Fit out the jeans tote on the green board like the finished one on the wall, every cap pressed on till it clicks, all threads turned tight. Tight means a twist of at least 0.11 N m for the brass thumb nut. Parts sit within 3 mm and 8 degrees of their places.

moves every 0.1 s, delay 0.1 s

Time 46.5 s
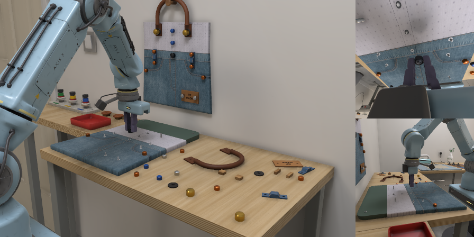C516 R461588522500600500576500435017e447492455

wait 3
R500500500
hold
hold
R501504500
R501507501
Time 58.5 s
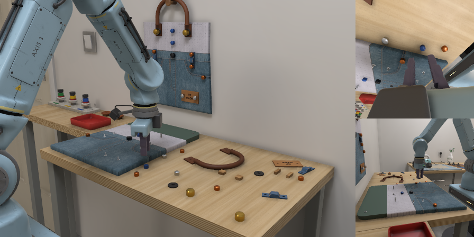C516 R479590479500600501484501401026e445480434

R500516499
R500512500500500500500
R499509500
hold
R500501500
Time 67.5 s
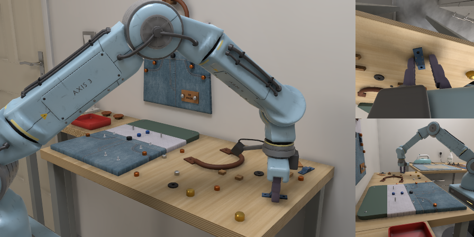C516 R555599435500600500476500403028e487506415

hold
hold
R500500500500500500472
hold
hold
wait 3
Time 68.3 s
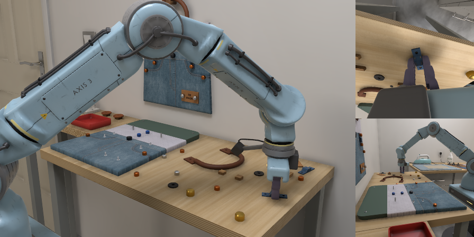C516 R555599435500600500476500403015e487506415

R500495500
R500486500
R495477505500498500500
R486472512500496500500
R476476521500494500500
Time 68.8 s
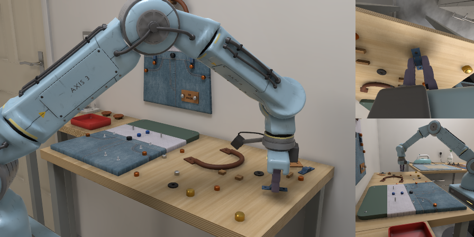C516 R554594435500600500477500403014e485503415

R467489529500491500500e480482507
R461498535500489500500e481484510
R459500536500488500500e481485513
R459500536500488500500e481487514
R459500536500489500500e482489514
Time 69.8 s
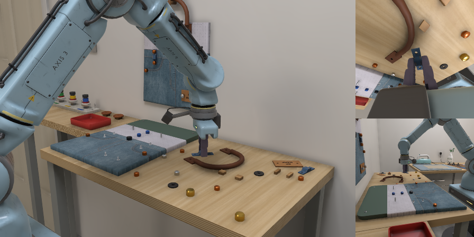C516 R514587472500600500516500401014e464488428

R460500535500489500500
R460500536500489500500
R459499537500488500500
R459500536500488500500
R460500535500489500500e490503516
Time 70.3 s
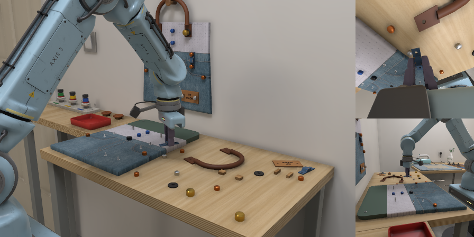C516 R489587494501600500539500408014e454486440

R460500535500489501500
R459500536500489501500
R459500537501488500500
R459500536501488500500
R459500535500489500500
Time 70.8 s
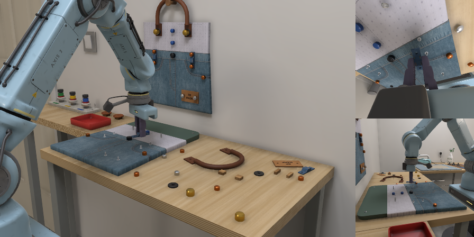C516 R469587512500600500556500417014e449488448

R460500535500489500500
R461500535500489500500
R463500533500489500500
R472504525500492500500
R483510515501496500500
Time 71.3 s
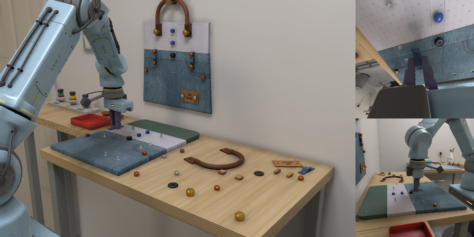C516 R447587531500600500573500431014e441494461

R492511507501498500500
hold
R500501500
hold
hold
hold
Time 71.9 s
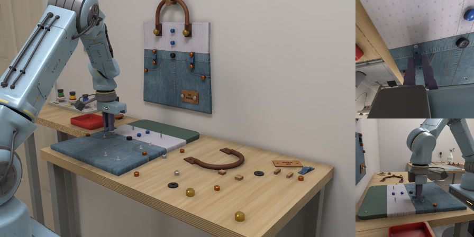C516 R442591535500600501576500435014e439497465

R500501500
R500503500
R500505500
R501506500
R500506500
R500505500
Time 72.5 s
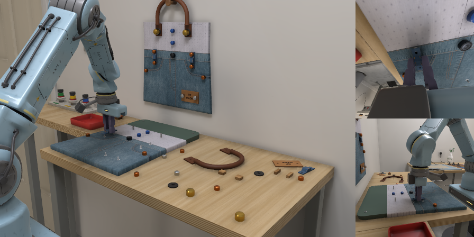C516 R442593535500600501576500435014e440498466

R500504500
R500504500
R500504500
hold
hold
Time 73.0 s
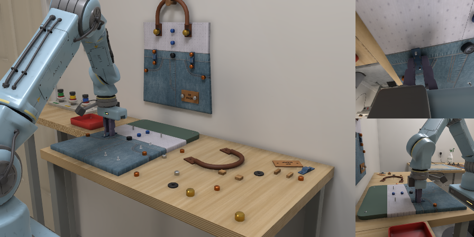C516 R442595535500600501576500435014e440499467

R500500500500500500510
hold
hold
hold
hold
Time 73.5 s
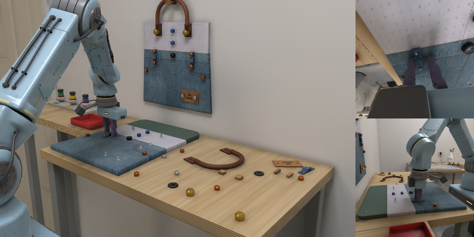C516 R442595535500600501576500435024e440499467

hold
R499499500
R499497501
R499489501e502497496
R503482499
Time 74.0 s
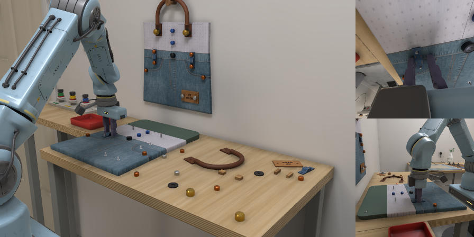C516 R442594536500600501576500435024e440499467

R516481492
R529486485
R540493480
R544498478
R545500478
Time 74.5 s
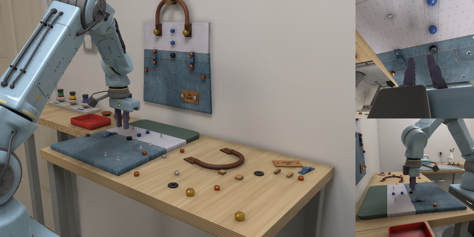C516 R456587528500600501576500435024e445494459

R545500477
R545500477
R545500477
R545500477
R545500477
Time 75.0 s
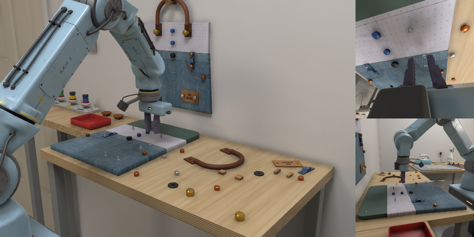C516 R481587516500600501576500435024e455494451

R544502478e522506486
R540506480
R529515485
R515522492
R505521498
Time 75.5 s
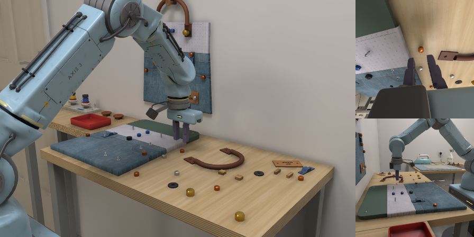C516 R501591505500600501576500435024e466497444

R502516499
R500511500
R499508500
R499505500
hold
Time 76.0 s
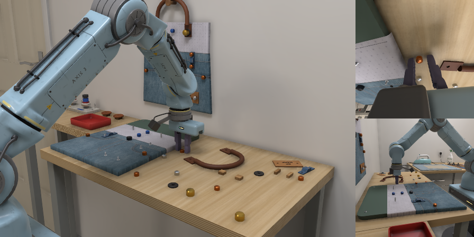C516 R501599505500600500576500435024e469501446

hold
hold
hold
R500500500500500500476
hold
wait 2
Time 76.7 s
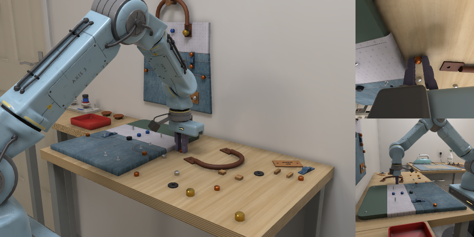C516 R501599505500600500576500435013e469501446

hold
hold
R500495500
R500485500
R494476503
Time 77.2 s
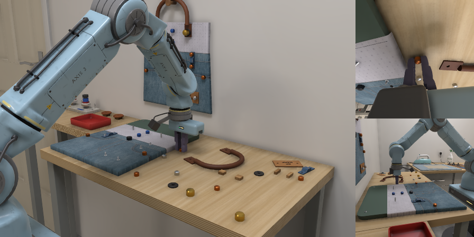C516 R501597505500600500576500435012e469500446

R482472508
R469476513
R457489517
R452498520
R450500521e481496513
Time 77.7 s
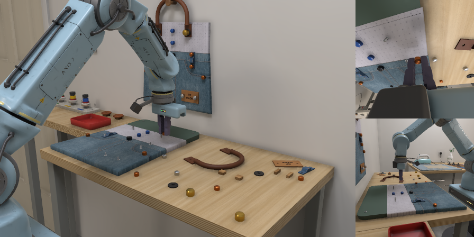C516 R486587511501600501576500435012e459494446

R450500520e482497513
R449500521
R449500521
R450500521
R452500520
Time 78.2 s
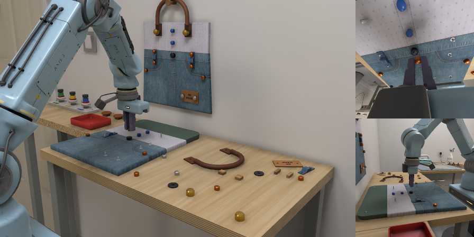C516 R458587523501600501576500435012e448492454

R454500519
R463503515
R478508509
R490509504
R496505502
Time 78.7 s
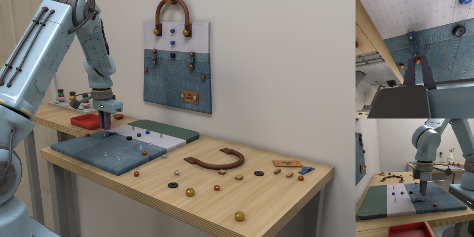C516 R439589531500600501576500434012e438493462

hold
hold
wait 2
R500503500
R500507500
R500508500
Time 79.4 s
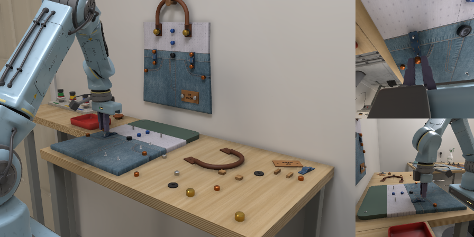C516 R439590531500600501576500435012e438494463

R500507500
R500506500
R500506500
R500506500
R500509500
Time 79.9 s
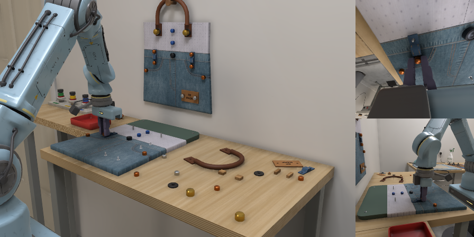C516 R439594531500600501576500435012e439495464

R500512500
R500515500
R500515500
hold
hold
R501508500
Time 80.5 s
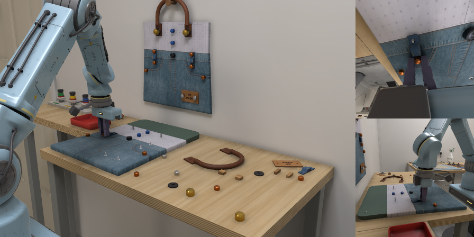C516 R439594531501600501576500434012e438496465

R501503500499500501510
R500502500
hold
hold
hold
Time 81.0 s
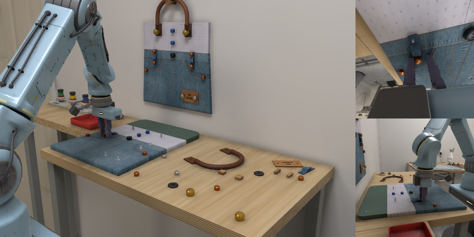C516 R439594531500600500576500434023e438496465

hold
R500495501
R499487501
R500479498500500500503e500491490
R503476492e502488484
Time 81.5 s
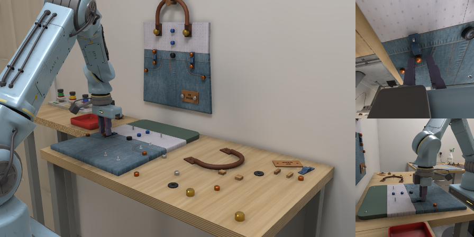C516 R439592532500600500576500434023e438495464

R512484477
R519494461
R523499453
R524501452
R523502452
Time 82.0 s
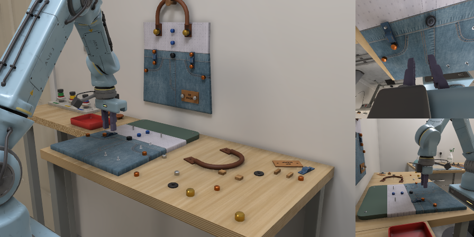C516 R446585516500600500575500434026e440486450

R524502452
R524502452
R523502453
R523502452
R524502452
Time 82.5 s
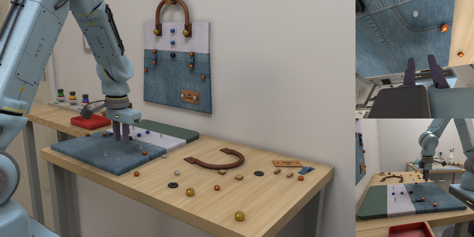C516 R459586490500600500576500434026e442478433

R524503452
R521506457
R515515469
R508523484
R503522494
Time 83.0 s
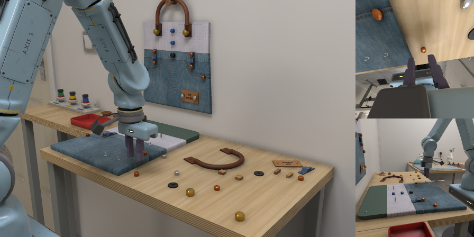C516 R471591465500600500575500434026e445476423

R500516498
R500512500
R500508501e508504503
R500504500
hold
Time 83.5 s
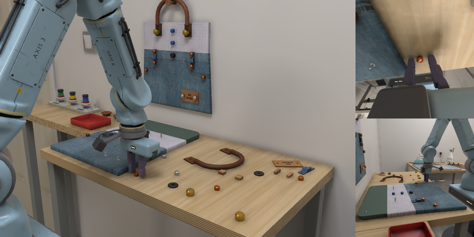C516 R471598464500600500576500434026e449479425

hold
R500500500
hold
hold
R500500500500500500475
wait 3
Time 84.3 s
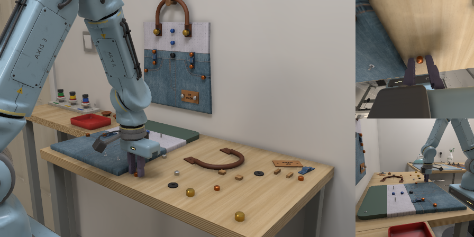C516 R471599464500600500576500434016e450479425

hold
hold
R500495500
R500486500
R498477506
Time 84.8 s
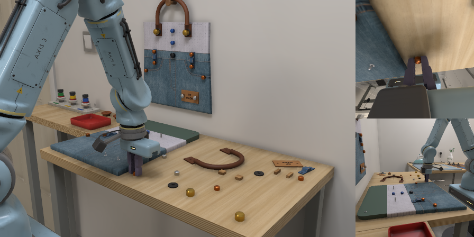C516 R471598464500600500576500435012e449478425

R494472518
R489477531
R485489542
R483498550
R483501551
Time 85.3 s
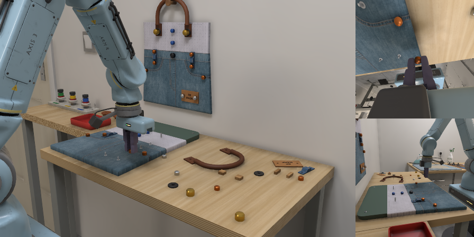C516 R467587477500600500575500434012e443476426

R482501550
R482500551
R482500552
R482500551
R483501550
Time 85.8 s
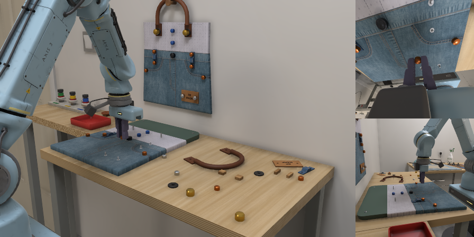C516 R457587505500600500576500434012e444484444

R483501550
R483500549
R483500546e497522530
R488503536
R493508523
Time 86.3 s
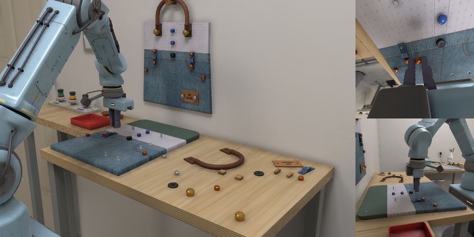C516 R447587532500600500575500434012e442495462

R496508511
R499504504
hold
hold
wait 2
R500503499
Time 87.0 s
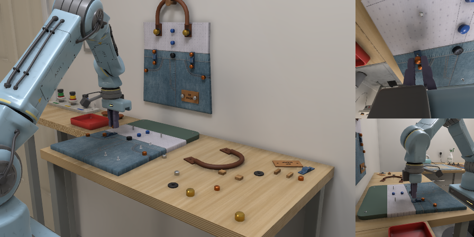C516 R445589539500600500575500434012e441499467

R500507499
R500508500
R500507501
R500506500
R500505500
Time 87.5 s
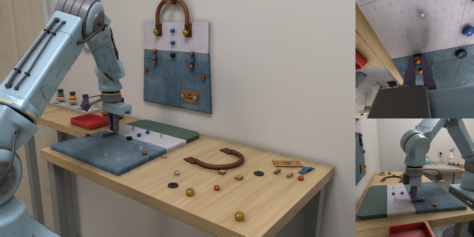C516 R445593539500600500576500434012e442501468

R500506500
R500508500
R500512500
R500515500500500500500
hold
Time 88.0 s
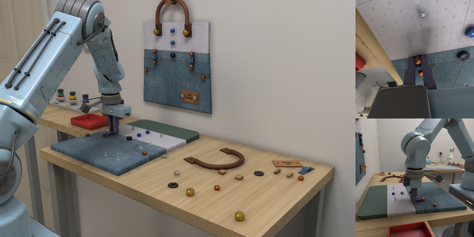C516 R445594539501600501576500434013e442501469

hold
R500508500
R500503500499500501510
R500502500
hold
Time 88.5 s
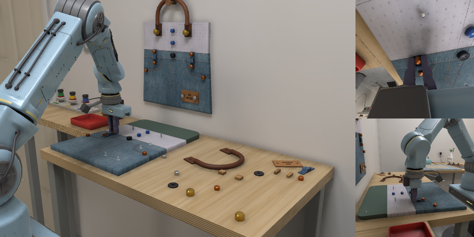C516 R445594539501600500576499435014e441501469

hold
hold
hold
R500494500
R499487501500500500504
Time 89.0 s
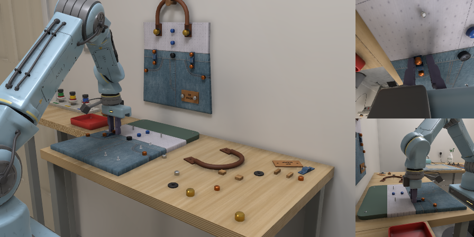C516 R445594539500600500576500435023e442501469

R501479500
R506476497
R522484488501501500500
R536493480501501499500
R545499475500502499500
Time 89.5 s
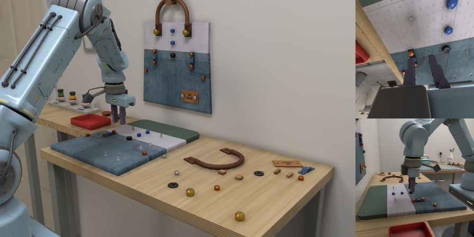C516 R452585535501600501575500434027e442497464

R545500476
R546501475501501499500e522497481
R546501475501502499500
R545501475501502499500
R545501475501502499500
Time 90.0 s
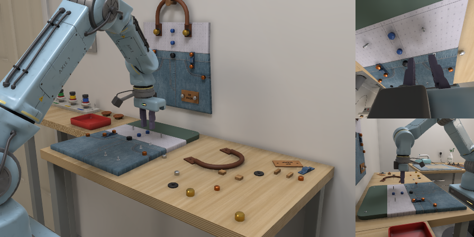C516 R477585522502600502573500432027e453494454

R546501474
R546501475500502500500
R546501476501502499500
R546501475501502499500
R545501475
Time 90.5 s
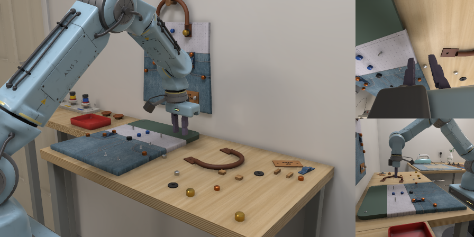C516 R502585507504600503571500429027e463495445

R546501475501502499500
R546501475e521510484
R545501475500502499500e522512485
R545501475500502499500
R546501475501502499500
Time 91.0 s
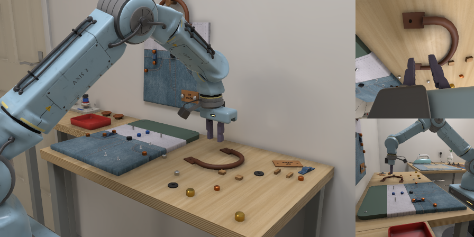C516 R527586493505600504568499427027e474500437

R546501475501502499500
R546502475
R545501475501501499500
R545501476501502499500
R545501476501502499500
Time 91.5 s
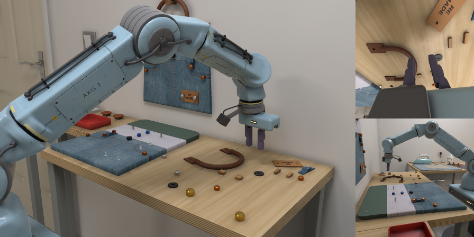C516 R552586479507600505566500425027e485509431

R546502475501502499500
R545504475501502499500
R542507478
R529516486500501499500
R516522494
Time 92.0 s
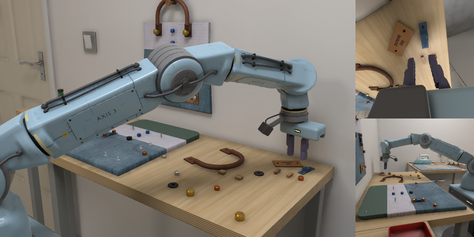C516 R576589466508600506564500423027e497528429

R507520499
R503517501
R501512501
R501509501
R500504501
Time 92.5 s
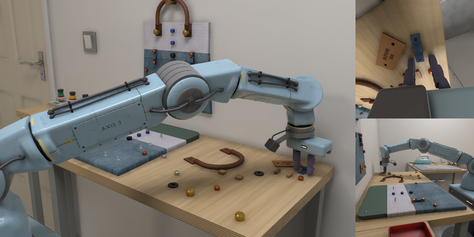C516 R579599466508599506564499423027e501537430

hold
hold
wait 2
R500500500500500500473
hold
hold
